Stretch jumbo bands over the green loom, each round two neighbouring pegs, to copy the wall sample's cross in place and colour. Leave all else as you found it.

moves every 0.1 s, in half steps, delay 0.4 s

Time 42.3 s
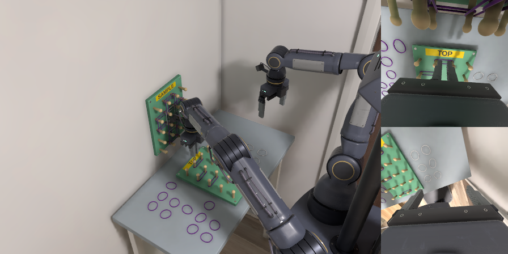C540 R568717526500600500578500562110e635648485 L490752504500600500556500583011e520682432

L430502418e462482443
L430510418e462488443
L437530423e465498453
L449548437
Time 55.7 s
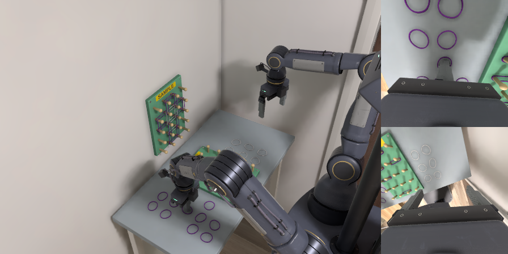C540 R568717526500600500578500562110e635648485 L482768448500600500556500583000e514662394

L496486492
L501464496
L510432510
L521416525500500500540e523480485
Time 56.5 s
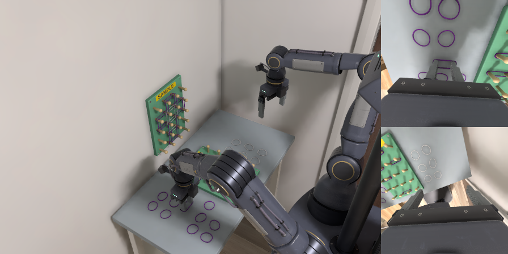C540 R568717525500600500578500562110e635648485 L482760448500600500556500583031e517659392

L568498583500500500531
L567500582
L567500582
L567500582
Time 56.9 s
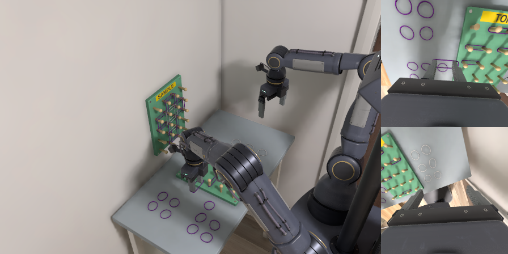C540 R568717526500600500578500562110e635648485 L493749462500600500556500583045e521657397

L567500582
L561502576
L547510558
L527516534
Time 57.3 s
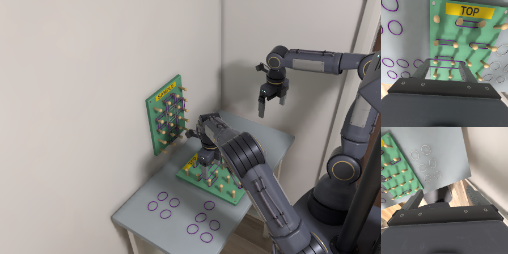C540 R568717526500600500578500562110e635648485 L507749480500600500556500583073e525660410

L512510514
hold
hold
L500498497
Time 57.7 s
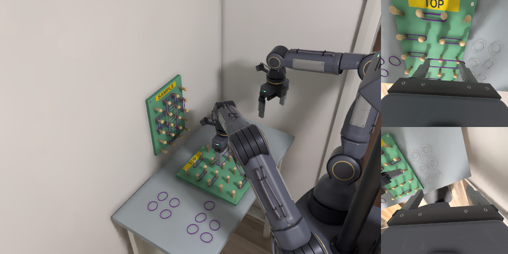C540 R568717526500600500578500562110e635648485 L520751496500600499556501583073e530666423

hold
hold
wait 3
L501510496
L501522496
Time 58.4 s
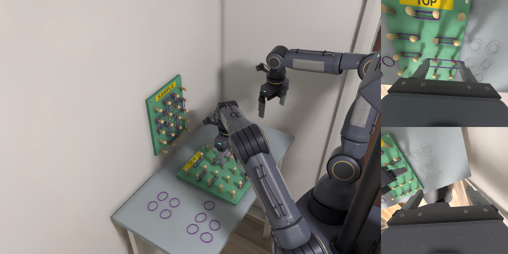C540 R568717526500600500578500562110e635648485 L522752498500600500556500583073e531667425

L500534497
L500540497
L501540496
L503530495
L515518489
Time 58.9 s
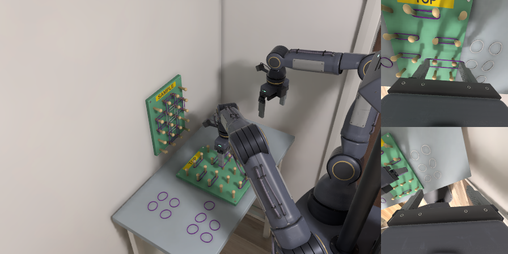C540 R568717526500600500578500562110e635648485 L522755498500600500556500583073e531667426

L526504481
L526496481
L519498484
hold
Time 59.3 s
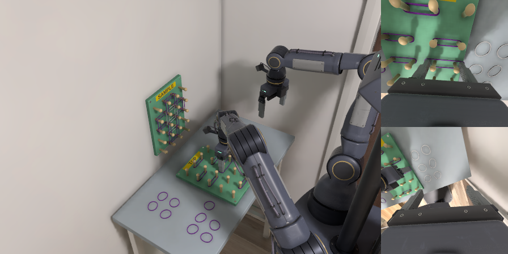C540 R568717526500600500578500562110e635648485 L522763498500600500556500583073e530670428

L511498491500502497490
L510498493500502497490
L510498493497500498490
L510498493497500498500
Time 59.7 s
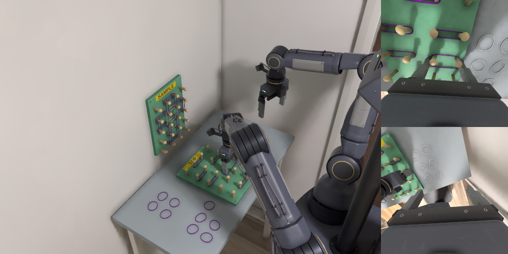C540 R568717526500600500578500562110e635648485 L525763495499600501556500583074e532667426

hold
L509498494500500497490
L509498494500500497490
L506498495498500499490
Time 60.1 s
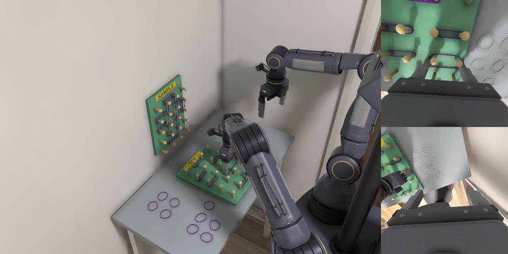C540 R568717526500600500578500562110e635648485 L525763495499600501556500583068e532667426

L506500495497502498490
L505498496500502497490
L505498496500500497490
L506498495498500499490
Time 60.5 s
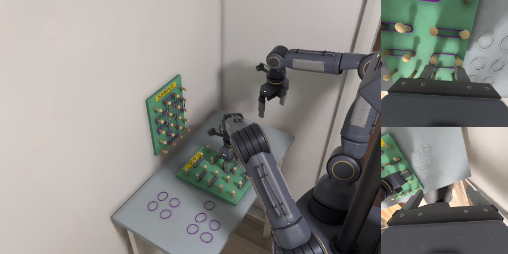C540 R568717526500600500578500562110e635648485 L526763495499600501556500583042e532667426

L506500495498500499490
L505498496498500499490
L503498495
hold
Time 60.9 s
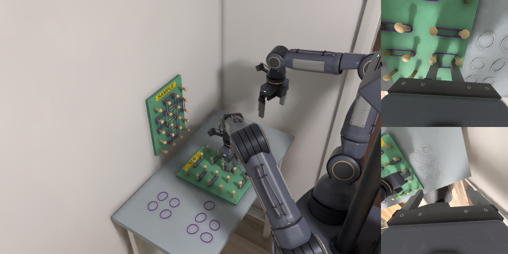C540 R568717526500600500578500562110e635648485 L526763495499600501556500583024e532667426

L500498497
L493496503
L485492507
L480490510
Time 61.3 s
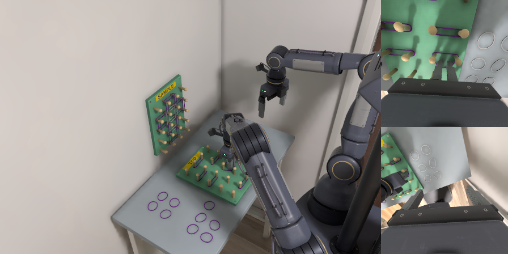C540 R568717526500600500578500562110e635648485 L526763495499600501556500583011e532667426

L475490514
L465488522
L465472522
L485446507
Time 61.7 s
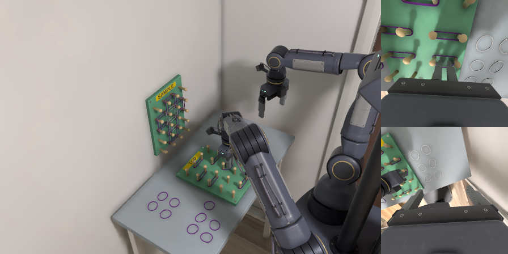C540 R568717526500600500578500562110e635648485 L525763496500600500556500583010e531668427

L494436501
L498462499
hold
hold
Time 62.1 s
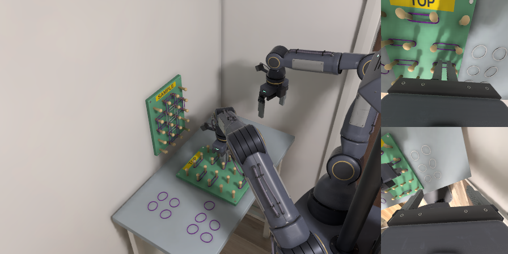C540 R568717526500600500578500562110e635648485 L519759500500600500556500583011e530670428

L500500497
hold
L499498494500502500489
L496490482500516500500
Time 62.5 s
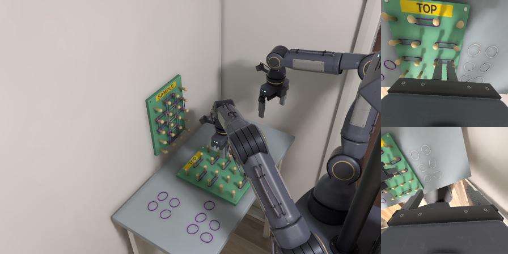C540 R568717526500600500578500562110e635648485 L519752500500600500556500583011e530668427

L488484465500530500500e478484465
L478486435501536498500
L468494406501536498500
L463498393500536500500
L465498391500538500500
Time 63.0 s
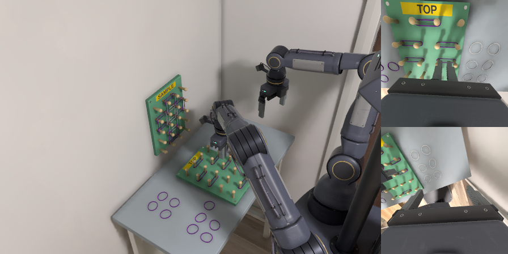C540 R568717526500600500578500562110e635648485 L518751498500600500563500578008e530668425

L465504394500536500500
L465514397500536500500
L468530404499536502500
L471546413499536502500
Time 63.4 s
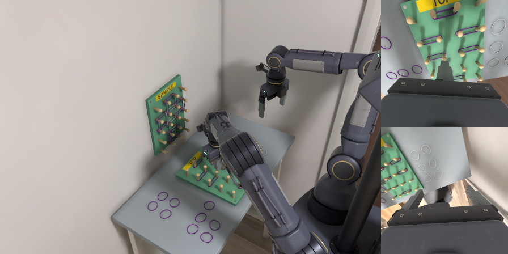C540 R568717526500600500578500562110e635648485 L511750478500600501582500558000e524661410

L482548446500536500500
L493542475498534499500
L499526492500522500500
L501508498500508500500
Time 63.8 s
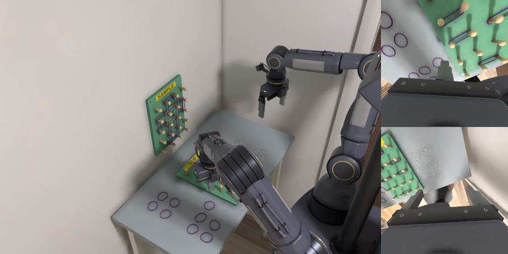C540 R568717526500600500578500562110e635648485 L504755457500600501594500533000e521656393

L501498498
hold
hold
hold
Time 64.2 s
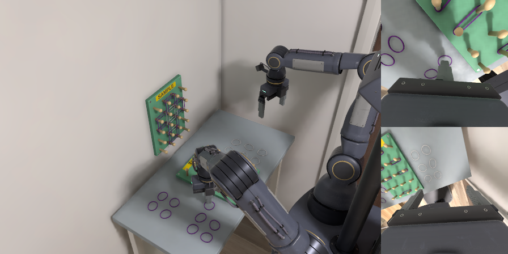C540 R568717526500600500578500562110e635648485 L502763452500600501599500514000e517658390

hold
hold
L500500500
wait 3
L503510495
L505522493
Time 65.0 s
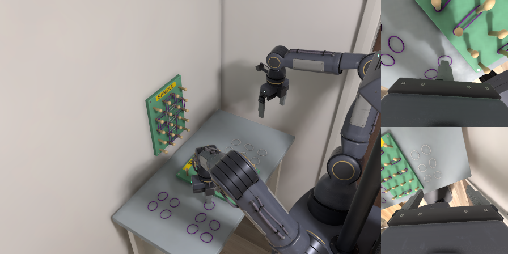C540 R568717526500600500578500562110e635648485 L502763452500600500599500514000e517658390

L503524495
L502518497
L501512498
L501506498500500500532
L501504498
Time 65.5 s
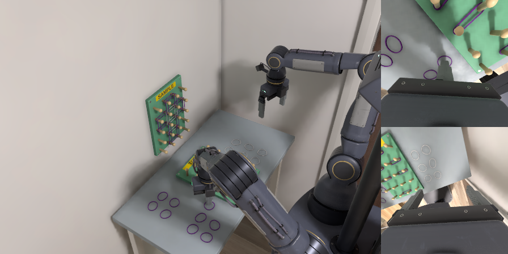C540 R568717526500600500578500562110e635648485 L502765452500600500599500514000e517659391

hold
hold
L492504497
hold
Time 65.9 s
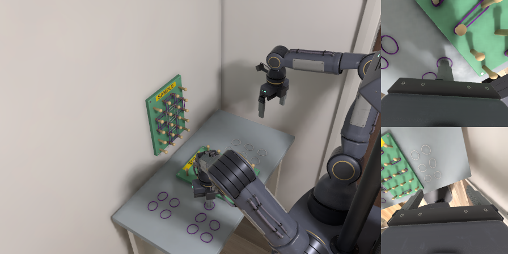C540 R568717526500600500578500562110e635647485 L503768451500600500599500514000e516660392

L492500497502502501500
L495484497500514503500
L500462500500526500500
L510432514500532500500
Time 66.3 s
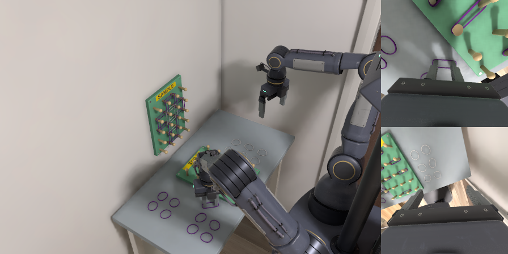C540 R568717526500600500578500562110e635647485 L503768452500600500599500514031e516660392

L520416531500532500540
L535428557500532500540
L546454580500534500540
L553482592500534500540
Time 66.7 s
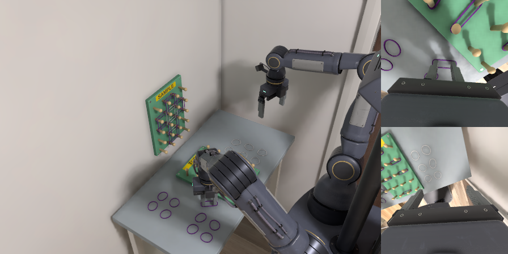C540 R568717526500600500578500562110e635648485 L502764452500600500600500504031e516659390

L555494595500532500539
L555500595500532500500
L551504588500532500500
L540510565502532501500
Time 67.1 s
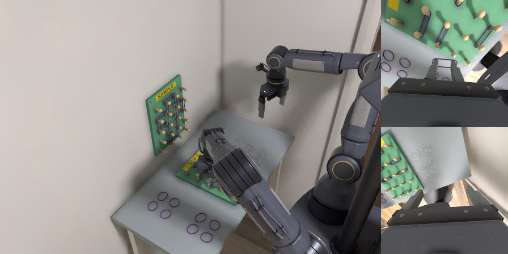C540 R568717525500600500578500562110e635648485 L509750463500600500598500480037e519658393

L525516540502530501500
L510512517502520501500
hold
hold
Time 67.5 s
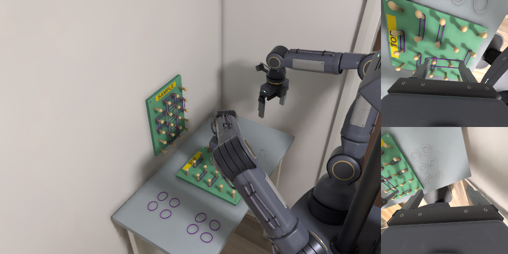C540 R568717526500600500578500562110e635648485 L520750484500600499590500456073e520664410

L500498497
hold
hold
L501510498501500498500
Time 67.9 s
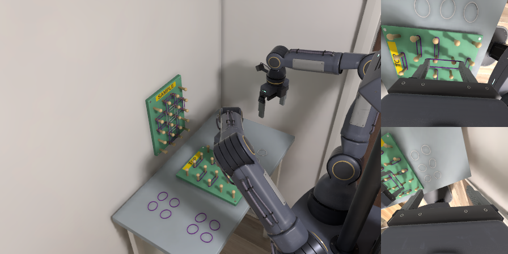C540 R568717526500600500578500562110e635648485 L524752489499600500583501444073e520667416

L501520498
L501530498e489516509
L501534498
L501534496
L497526493
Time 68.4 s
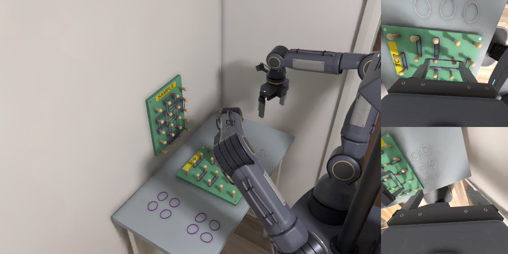C540 R568717526500600500578500562110e635648485 L524753489500600500583500444073e520667416

L490514483
L484502474500500500500
L484498474
L486498478
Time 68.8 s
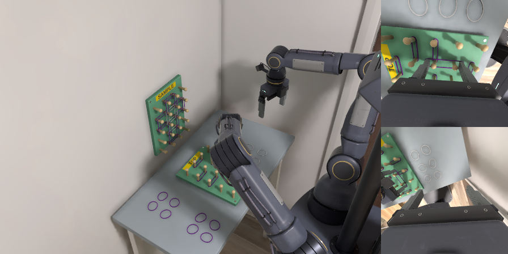C540 R568717526500600500578500562110e635648485 L524760489500600500583500444073e518670417

hold
L492498487497500500490
L494498488496500502490
L494498488496500502490
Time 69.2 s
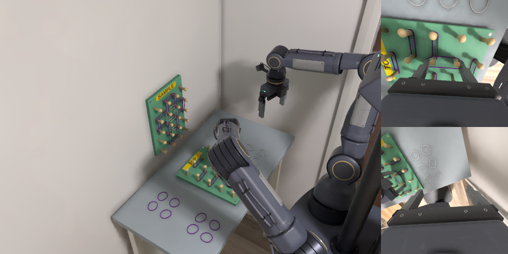C540 R568717526500600500578500562110e635648485 L522762486500600501583500444073e516669415

L494498491499498502490
L494500491499498502490
L496500492496500502490
L496500492496500502490
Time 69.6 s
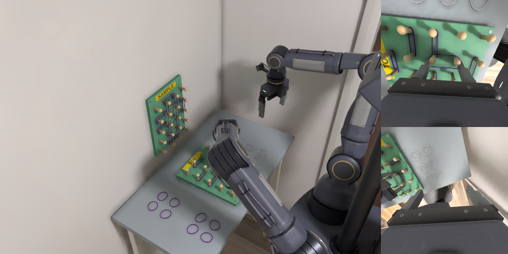C540 R568717526500600500578500562110e635648485 L521762485501600501582500443062e516669414

L496498492499500502490
L496498492
L497498493499500502490
L497500493497500500490
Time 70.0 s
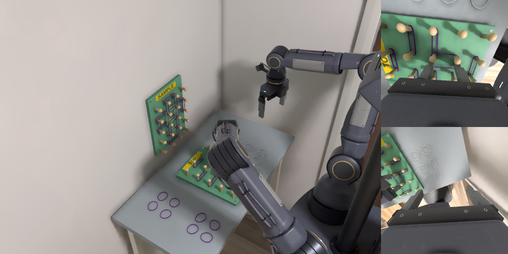C540 R568717526500600500578500562110e635648485 L521762485501600501583500444051e516669414

L497500493497500500490
hold
L496498495499500502490
L496498495499500502490
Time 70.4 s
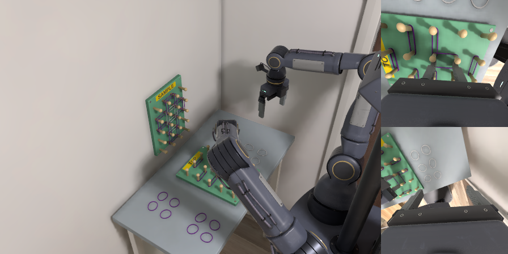C540 R568717526500600500578500562110e635648485 L521762485500600501583500444041e516669414

L497498493499500502490
hold
hold
L500498500
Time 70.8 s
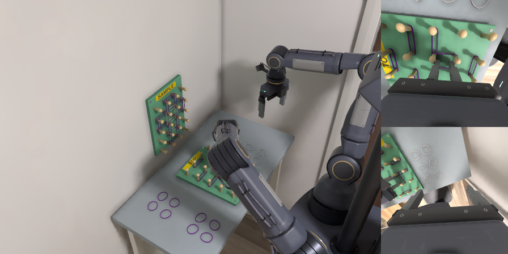C540 R568717526500600500578500562110e635648485 L521762485501600501583500444021e516669414

L505496506
L511494513
L514492518
L517492522
